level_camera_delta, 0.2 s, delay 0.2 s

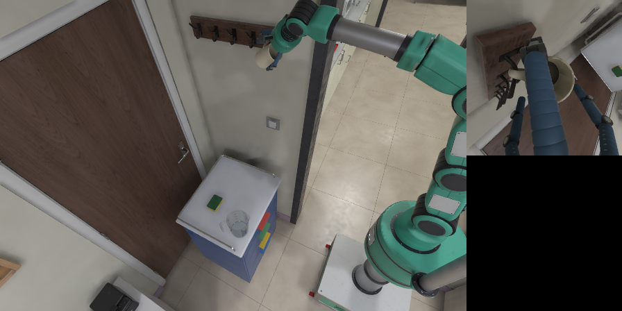R 89 576 995, -28 72 64, 70 61 -38, 120. Camera 2333, -9 78 62, 99 12 0

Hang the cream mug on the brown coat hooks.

R505481480
